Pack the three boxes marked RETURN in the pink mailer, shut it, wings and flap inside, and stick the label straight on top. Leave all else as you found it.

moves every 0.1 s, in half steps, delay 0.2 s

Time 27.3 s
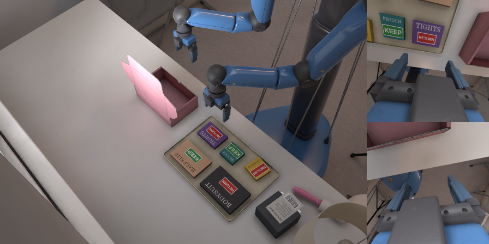C557 R477829555500600500434500575094e555786558 L508828473500600500434500575094e588776476

hold
R500506500 L500506500
R500520500e500518500 L500518500e500518500
R500532500e500536500 L500532500e500536500
R500536500e500544500 L500536500e500544500
R500528500e500534500 L500528500e500532500
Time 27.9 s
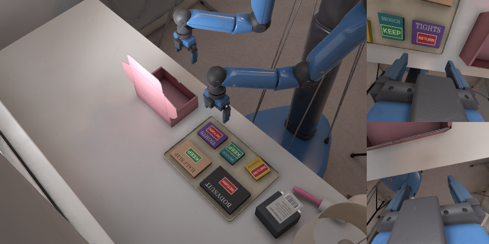C557 R477834555500600500434500575094e555790558 L508832473500600500434500575094e588780476

R500514500e500516500 L500514500e500516500
hold
hold
hold
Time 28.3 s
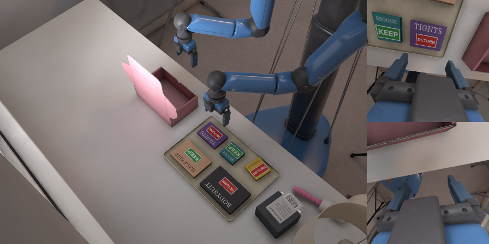C557 R477838554500600500434500575094e555794558 L508836473500600500434500575094e588785476

hold
R511498469498498500460 L512498481498498500460
R523494436498498502460 L527496460498498502460
R532490411496498504460 L539496442496498504460
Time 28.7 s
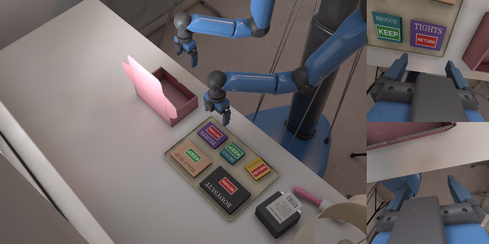C557 R478837552500600499434501575094e556794558 L509836471500600499433500575094e589785475

R539488394496496504500 L546494430496496504460
R542490386494496505460 L548492426496496504460
R540490386494496505460 L546492428494496505460
R538490386494496503460 L546494428494496503460
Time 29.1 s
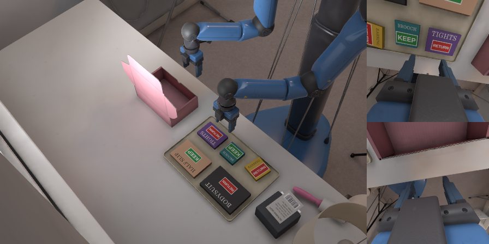C557 R486835530497600497432500573055e561794559 L518834457496600497432500573046e598789472

R538490386494496503460 L546494428494496503469
R538492386492496505500 L546494426494496505500
R540492384492496505500 L546494426496496504500
R540492384494496503500 L548496428496496502500
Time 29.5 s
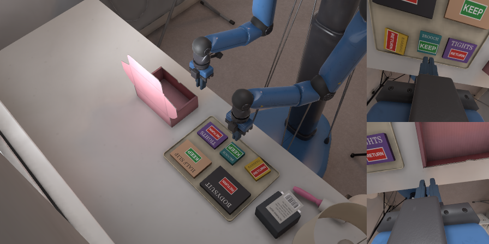C557 R495833505493600494430500571000e558794559 L529833441493600493429500571000e607791470

R540492384494496503500 L548496428494496503500
R538494384494494505500 L546496428494496505500
R538494384494494505500 L546496428494496505500
R540496384494496503500 L548498428494496505500
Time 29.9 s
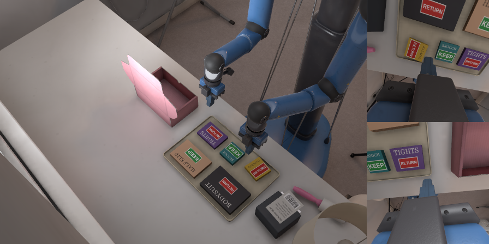C557 R504832480490599490427500569000e552794551 L539832425491599490427500569000e613792469

R540496384494496503500 L546498426494496505500
R540496384494496505500 L546498426494496503500
R538496384492496505500 L546498428494496503500
R538498384494496505500 L546500428496496504500
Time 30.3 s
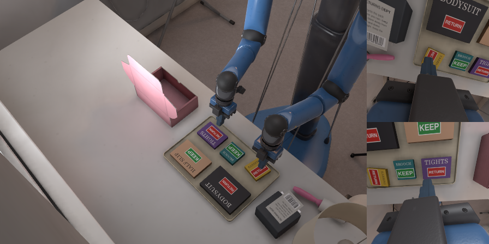C557 R513831455488598487425500566000e548791536 L550831409488598486425500567000e616793467

R538498384494496505500 L546500428496494504500
R540498384494496503500 L548498428494494503500
R538498388494496503500 L546498430494496503500
R532496405494496505500 L537498441494498505500
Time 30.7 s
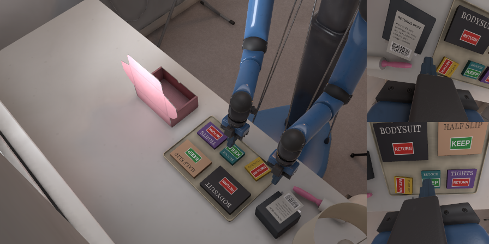C557 R522832430485597483423500564000e548784517 L560831393485597483423500564000e617793464

R524496428 L528500455496498502500
R511498463 L516500477
R501498490498498500500 L505498494
hold
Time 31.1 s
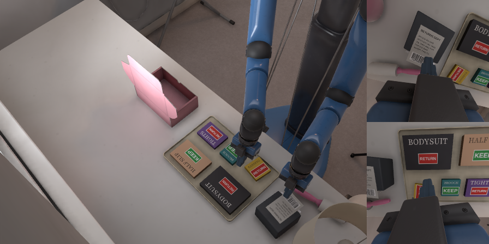C557 R528831414484597481422499563000e549777505 L567832382484597480422500563000e618792460

hold
R500500500
hold
B502500497
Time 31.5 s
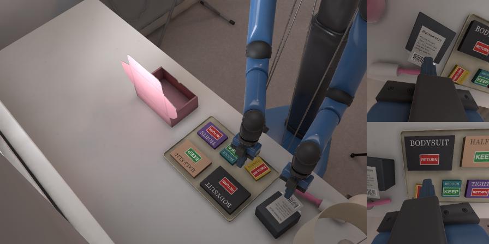C557 R527831414484597480422500562000e549777505 L567831383484597480422500563000e618792460

B508499488
B517498476
B524496467
B527496462
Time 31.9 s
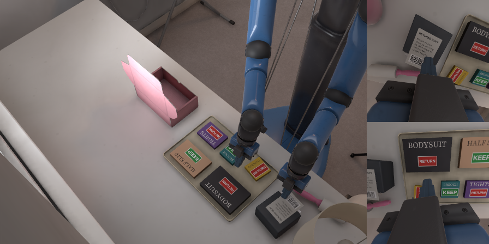C557 R521831416483596480424500565000e545777505 L559831383483597480424500566000e612792458

B525496463
B521497470
B513498481
hold
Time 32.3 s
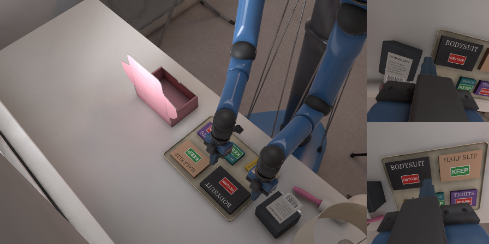C557 R498832419482597483431500573000e533777506 L532832382482597483432500573000e595792452

hold
hold
hold
hold
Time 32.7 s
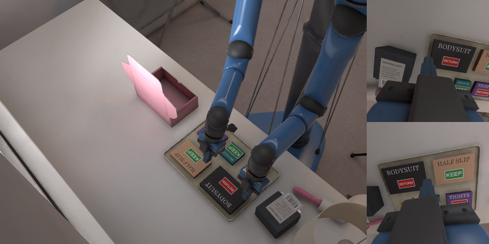C557 R497831420481597483432500574000e532777507 L531831383481597483433500574000e593792452

hold
hold
hold
hold
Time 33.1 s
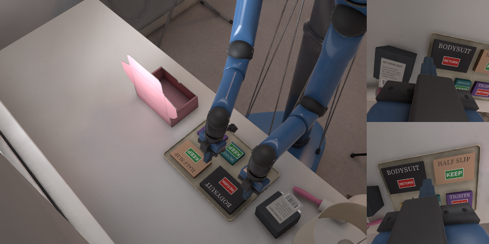C557 R496831420481597483432500574000e532777507 L530832383481597483433500574000e593792452

hold
R500524502 L498524500
R499550502 L496550501
R499562502500502500500 L497560503
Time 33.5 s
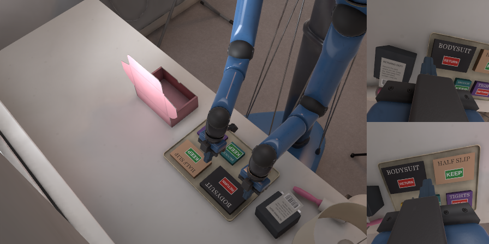C557 R497833420481597483432500574000e532777507 L531833383481597483433500574000e593792452

R499562502 L499560502
R501562504 L500562502500502500500
R501560504 L500560502
R500550502500502500500 L499552502
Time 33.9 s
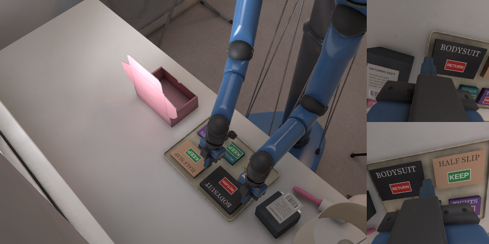C557 R496847421481597483433500574000e532776506 L530847383481597483433500575000e594792453

R500540500 L499542502
R501528498 L497530505
R505520497 L496520507
R510510489 L492510510
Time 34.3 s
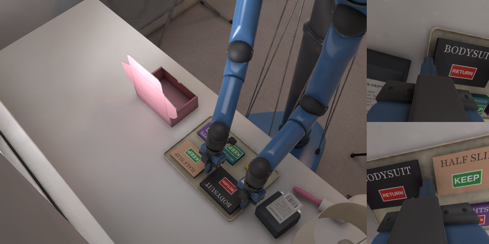C557 R497857421481597483434500575000e531774503 L529857384481597483434500575000e594792453

R512502489 L490502511
R508498492 L492500510
R508494492 L494496508
R506478492 L494478508
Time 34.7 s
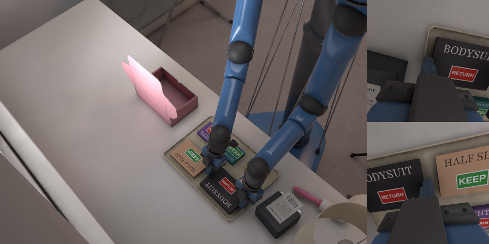C557 R498858420480597484434499575000e531772500 L528858385482597482433501574000e594792453

R505456495 L494458510
R503446505 L493450520
R501450522 L491452537
R496460550 L485462564
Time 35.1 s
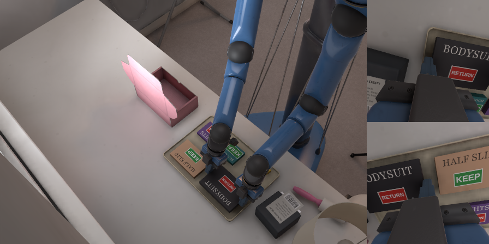C557 R497851421480597484434498575000e532775505 L528851386482597482433502574000e594793455

R491470572 L480472585
R490476583 L479476596
R490476583 L477478597
R490476583498498499500 L479480596503500503500
